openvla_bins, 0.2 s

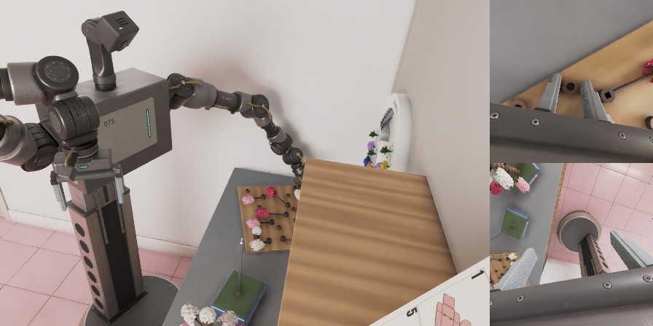R -341 85 847, -5 84 54, -96 11 -26, 110. L 323 149 1750, 50 86 7, -60 41 -69, 31. Base. Camera 1086, 5 -84 -54

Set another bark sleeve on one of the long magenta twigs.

128 128 128 128 128 128 255 128 128 128 128 128 128 71 128 128 128
